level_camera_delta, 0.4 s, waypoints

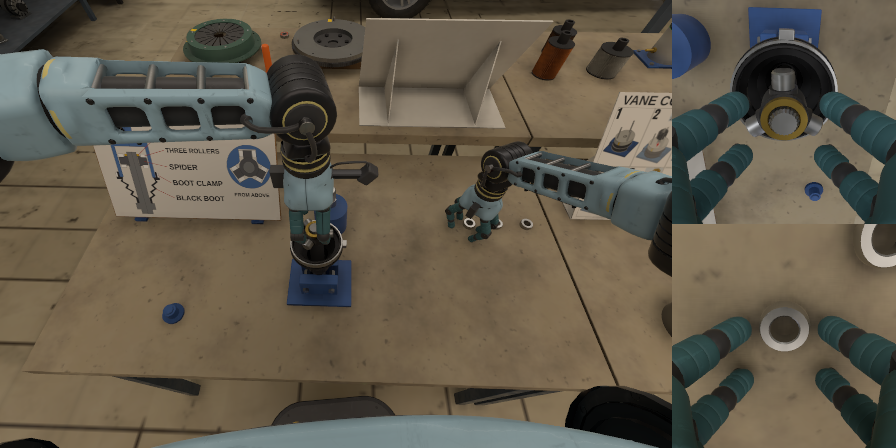R 324 647 426, 0 100 0, 71 0 -70, 38, tips 19 -26 131, 19 28 131, -19 28 131, -19 -28 131. L -36 416 282, 1 100 0, -1 0 -100, 40, tips 19 28 131, 19 -28 131, -19 -28 131, -19 28 131. Base. Head -4 56. Camera 662, 0 83 56, 100 0 0

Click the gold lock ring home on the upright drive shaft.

R500503500500500500501t500499500i500500500m500499500r500501500 L498500501500500500489t500494500i500506500m500506500r500495500 B500500500
